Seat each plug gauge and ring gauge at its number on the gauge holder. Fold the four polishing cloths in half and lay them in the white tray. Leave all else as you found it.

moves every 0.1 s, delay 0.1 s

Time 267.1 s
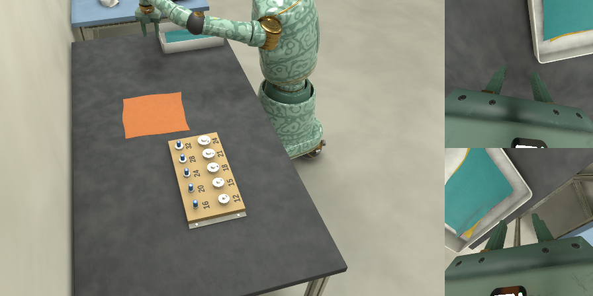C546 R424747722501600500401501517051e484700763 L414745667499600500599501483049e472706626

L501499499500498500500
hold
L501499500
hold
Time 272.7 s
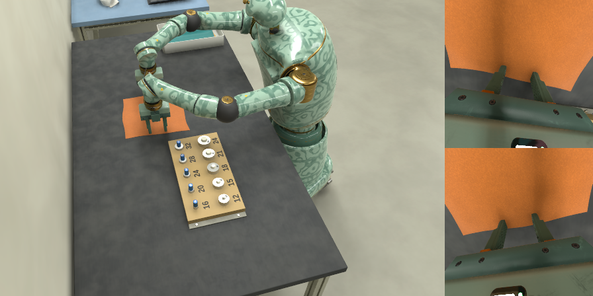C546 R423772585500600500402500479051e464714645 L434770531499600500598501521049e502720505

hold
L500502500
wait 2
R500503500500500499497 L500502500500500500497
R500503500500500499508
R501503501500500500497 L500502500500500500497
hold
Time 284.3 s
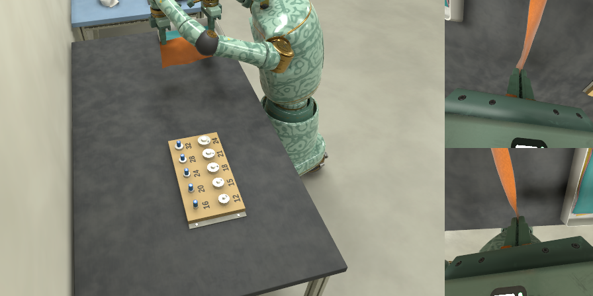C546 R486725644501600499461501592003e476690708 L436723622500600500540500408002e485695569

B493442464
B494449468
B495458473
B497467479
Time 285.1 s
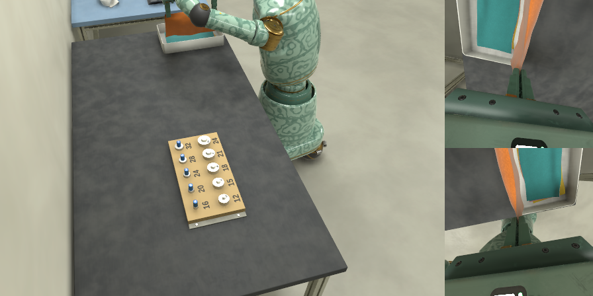C546 R489725689500600499474501596003e489690759 L436723675500600500527500404002e477695620

hold
hold
hold
hold
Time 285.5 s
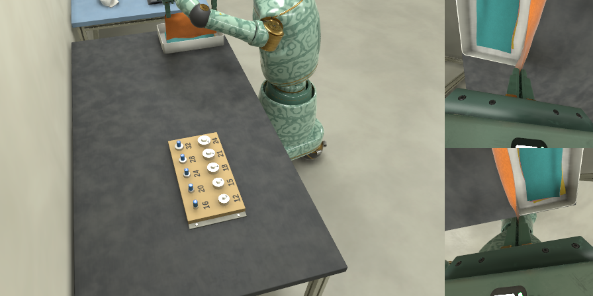C546 R489725689500600499474501596003e489689759 L436723674500600500527500404002e477695620

hold
hold
hold
hold
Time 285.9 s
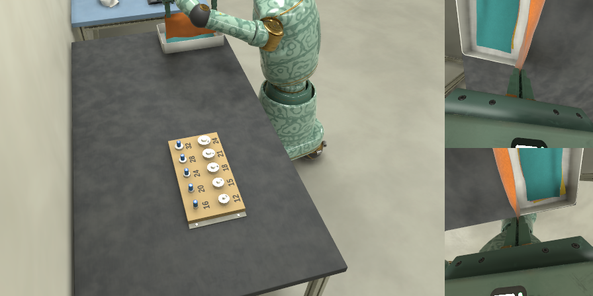C546 R489725689500600499474501596003e489689759 L436723674500600500527500404002e477695620

hold
hold
hold
hold
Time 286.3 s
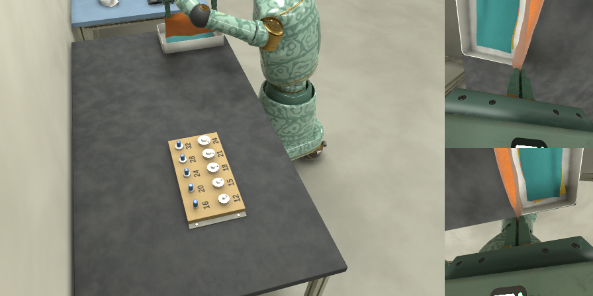C546 R489725689500600499474501596003e489689759 L436723674500600500527500404002e477695620

hold
hold
hold
hold
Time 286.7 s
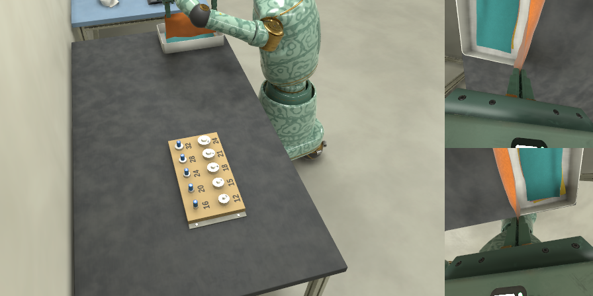C546 R489725689500600499474501596003e489689759 L436723674500600500527500404002e477695620

hold
hold
hold
hold
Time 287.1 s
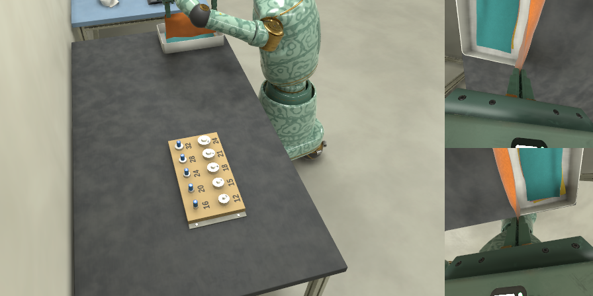C546 R489725689500600499474501596003e489689759 L436723674500600500527500404002e477695620

hold
hold
hold
hold
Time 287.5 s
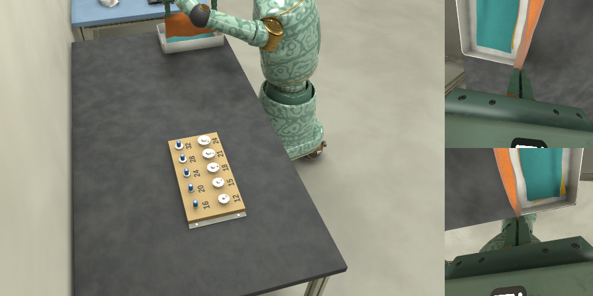C546 R489725689500600499474501596003e489689759 L436723674500600500527500404002e477695620

hold
hold
hold
hold
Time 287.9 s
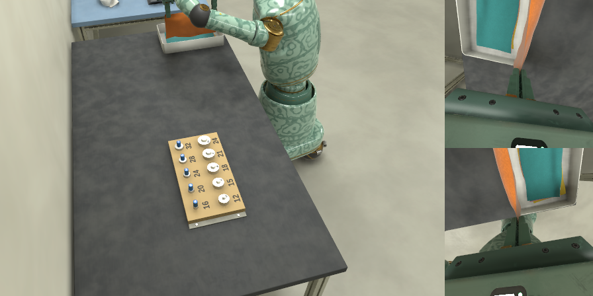C546 R489725689500600499474501596003e489689759 L436723674500600500527500404002e477695620

hold
hold
hold
hold
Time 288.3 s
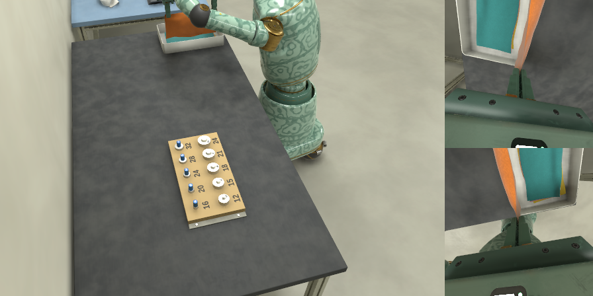C546 R489725689500600499474501596003e489689759 L436723674500600500527500404002e477695620

hold
hold
hold
R501500502 L501500502
R501501504 L501501504
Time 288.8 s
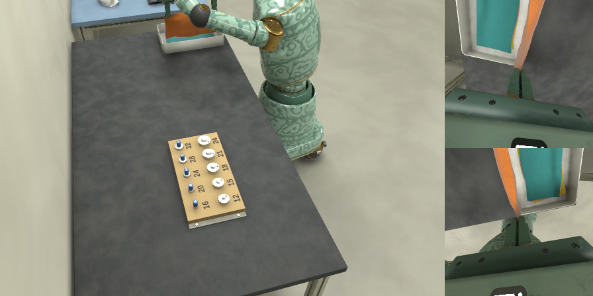C546 R489725689500600499474501596003e489689759 L436723674500600500527500404002e477695620

R501504506 L501504506
R501507507 L501508507
R501513505 L501514504
R501518502 L501518502
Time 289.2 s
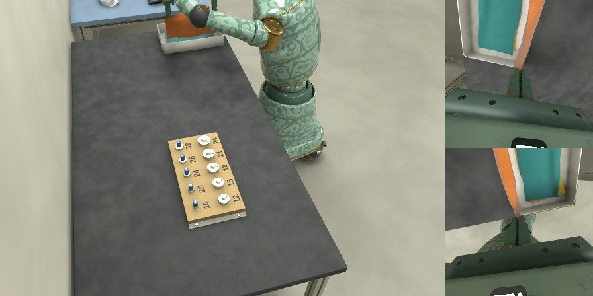C546 R489728691500600499474501596003e488691761 L436726676500600500527500404002e476696621

R500521500 L501520500
R500521500 L501521500
R501521500 L501521500
R501521501 L501521501
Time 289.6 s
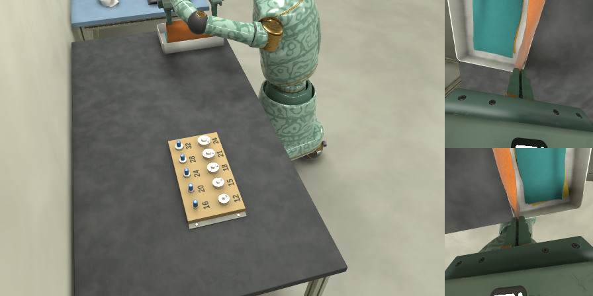C546 R489737691501600499473501596003e486697762 L436735677500600500527500404002e474702619

R500520503 L501520503
R499519507 L499520507
R498518511 L498518511
R496516514 L497516514
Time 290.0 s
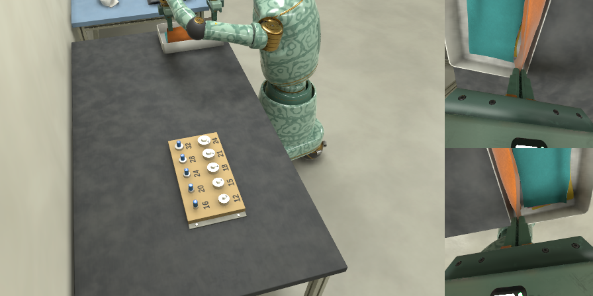C546 R489745693501600499473501596003e485702764 L436744679500600500527500404002e473708619

R496515515 L497514515
R496515515 L496514515
R496514515 L496515515
R496514515 L496514515501500501500
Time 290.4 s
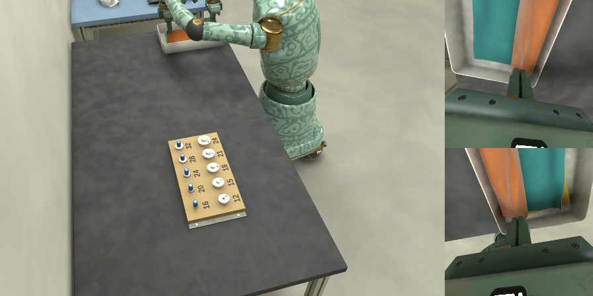C546 R487752699501600499473501596003e485707771 L434750685500600500527500404002e472713625

R496514515 L497514516
R496514515 L496514515
R496513516 L496513516
R496512518 L496511518
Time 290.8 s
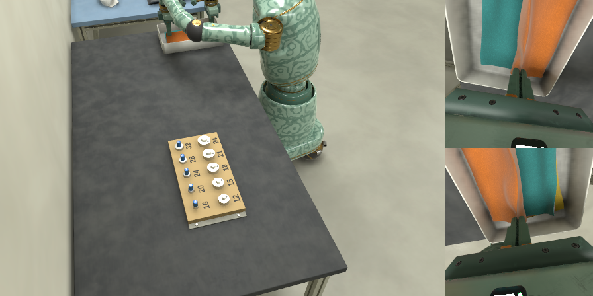C546 R485758706501600499473501596003e486711777 L432757691500600501527501404002e471717631

R495510519 L496509519
R495508520 L495508519
R495507519 L495507519
R495506519 L495506519
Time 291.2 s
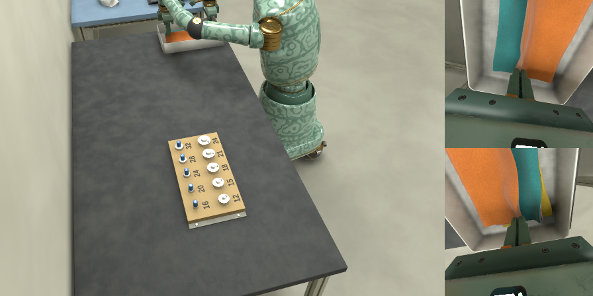C546 R483763714501600499473501596003e489714785 L430761699500600501527501404002e472720640

R496505516 L495505516
R497504513 L497504513
R498503508 L498503509
R499501505 L499501505
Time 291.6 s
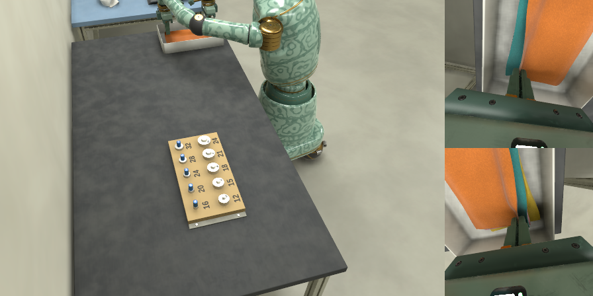C546 R481765720501600499473501596003e493715792 L428763706500600501527501404002e473721649

L500500502
hold
R501500500
hold
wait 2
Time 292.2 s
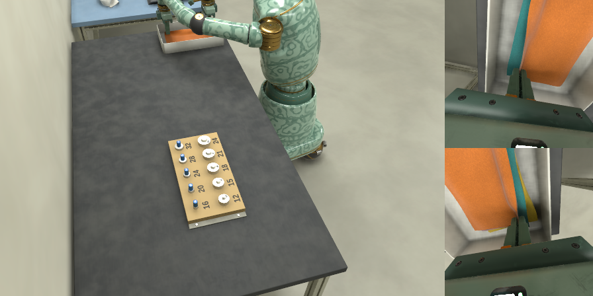C546 R481765721501600499473501596003e494715793 L428763707500600501527501404002e474721651

R500499500500500501511 L500499500500500500511
hold
R501499500500500500500 L501499500
hold
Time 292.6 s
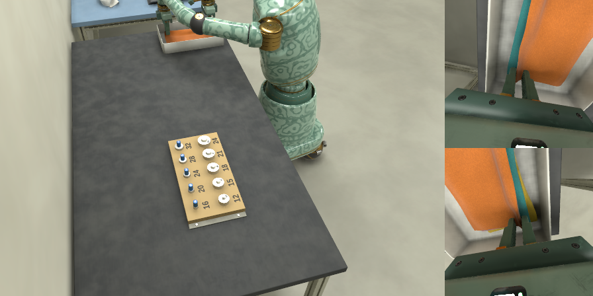C546 R481765721500600499473501596014e494715793 L428763707500600501527501404013e474721651

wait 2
R500500500
R500500501 L500499501
R500499503 L500499503
R499499505 L500499505
R499499507 L499499506
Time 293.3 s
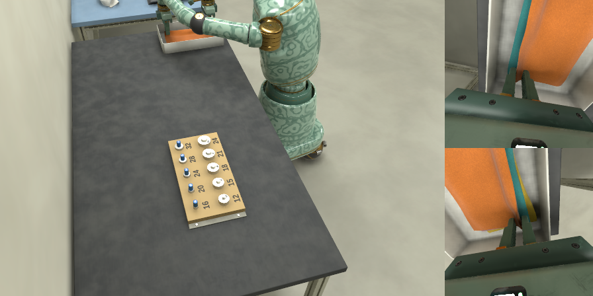C546 R481765722500600499473501596014e494715793 L428763707500600501527501404013e474721652

R498500509 L498499506
R498501508 L499500506
R499504506 L500502504
R500505503 L500503502
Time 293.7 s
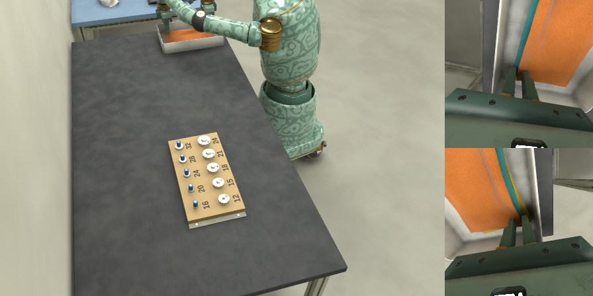C546 R480766725500600499473501596014e496715796 L427763710500600501527501404013e476720656

R500504501 L500502501
hold
R501500500 L501500500
R501498500 L501498500
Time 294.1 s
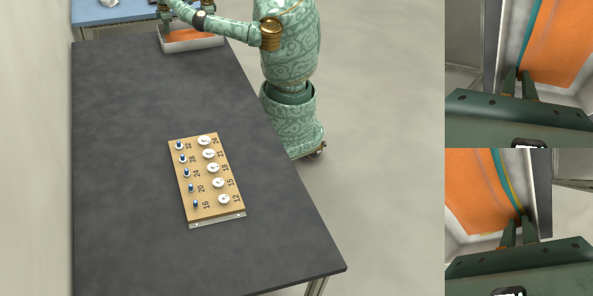C546 R480767726500600499473501596014e496716797 L427764710500600501527501404013e476721657

R501495500 L500495499
R501490499 L500490499
R501484499 L501484499
R501478498 L502479498
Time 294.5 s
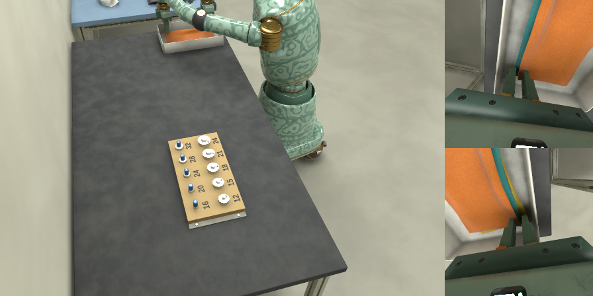C546 R480765726500600499473501596014e496715797 L427762710500600501527501404013e476720657

R502473497 L502475497
R503473493 L502474493
R504475489 L503475489
R505477484 L505478485
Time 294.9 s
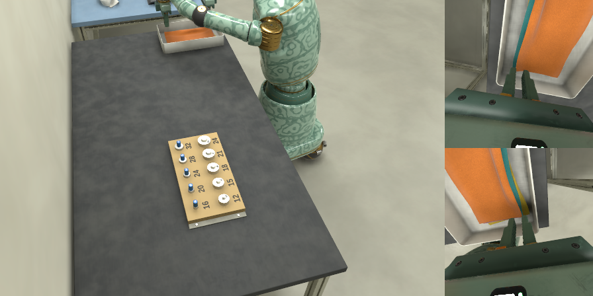C546 R480754724500600499473501596014e496709795 L428752708500600501527501404013e476715657

R506479482 L506479483
R507480480 L506480482
R507480480 L506480482
R507481481 L506481483
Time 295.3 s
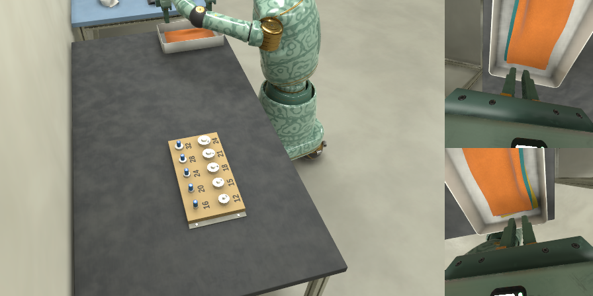C546 R482746716500600499473501596014e493704788 L430744701500600501527501404013e474711648

R505483483 L505483485
R504487487 L504487488
R503491492 L503491492
R502495496 L502495495
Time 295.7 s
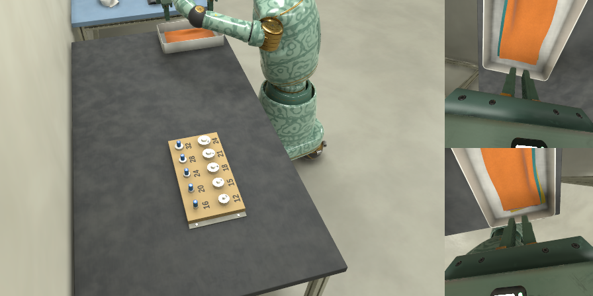C546 R484739710500600499473501596014e491699781 L431737695500600501527501404013e473707641

hold
R501499499
hold
hold
R502499498500499500540 L502498497500500500540
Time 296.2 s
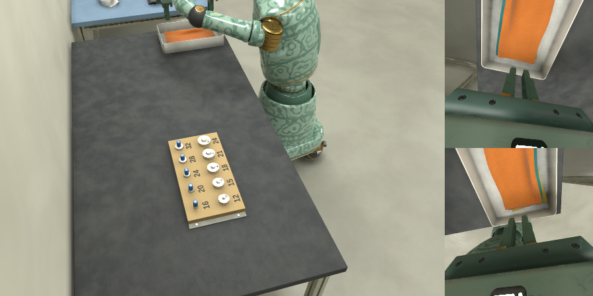C546 R484738709500600499473501596014e491698780 L431737694500600501527501404013e473706640

R504497495500499500540 L503496493500499500540
R507494489500498500540 L505494485500498500540
R510492484500498500540 L508492478500498500540
R514489478500497500540e494495477 L510489471500497500540
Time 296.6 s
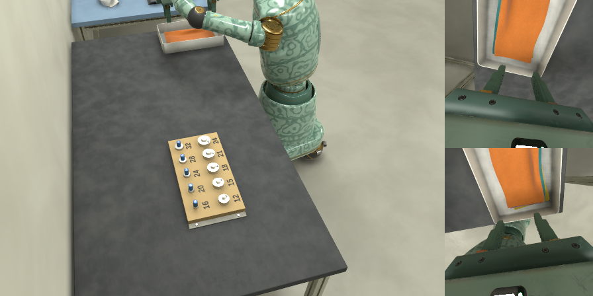C546 R486737706500600499471501596074e490697778 L433735690500600501529501404053e473705636

R517487474500496500522 L512486465500496500540
R518486472500496500500 L514485462500496500540
R518485472500496500500 L514485460499496499527
R518485472500495500500 L514485460499495499500e515482460
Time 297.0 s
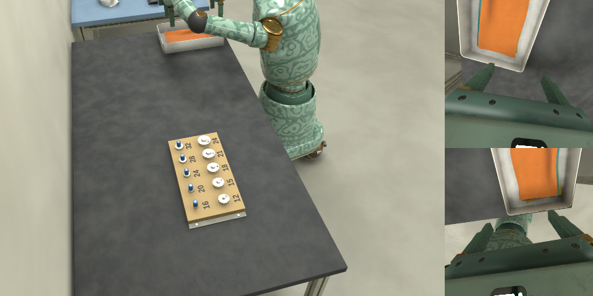C546 R492732695500600499467501594110e488694767 L437730676499600501533501406107e474702621

R517486472500495500500 L514485461500495499500e516483462
R517486472499496500500 L515485461500496500500e517485464
R516487473499496500500 L514487463500496500500
R514488477500497500500 L512487468500496499500e521481473
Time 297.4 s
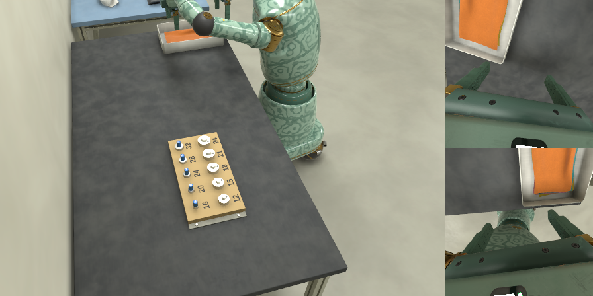C546 R499726683500600499461501592110e488689755 L443724659499600501539501408110e480695605

R512491482500497500500 L510490474499497499500e529464481
R508493488 L506493482500498500500e527465488
R506495493 L503495489e517480493
L501499494
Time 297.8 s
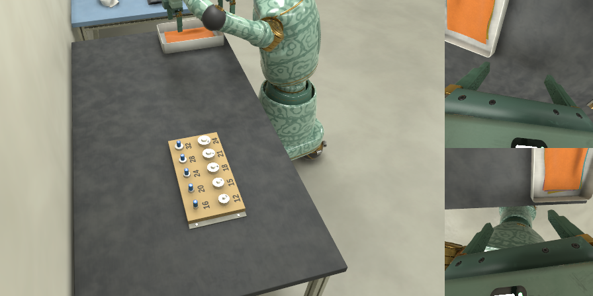C546 R503722676500600499457501590110e490686746 L446721650499600501543501410110e490684595

R500500499500499500500
hold
hold
R501499500
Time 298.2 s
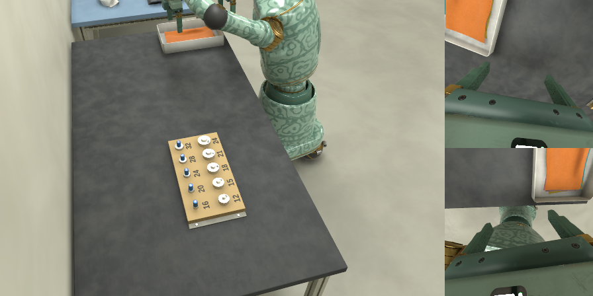C546 R503722676500600499457501590110e490685745 L446721649499600501543501410110e492683594

hold
hold
hold
hold
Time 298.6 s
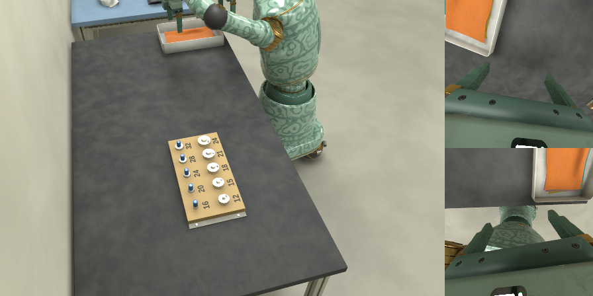C546 R503722676500600499457501590110e490685745 L446721649499600501543501410110e492683594

hold
hold
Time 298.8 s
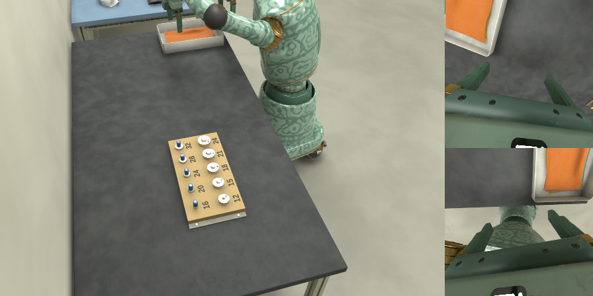C546 R503722676500600499457501590110e491685745 L446721649499600501543501410110e492683595

hold
hold
hold
hold
hold
L501499500
done
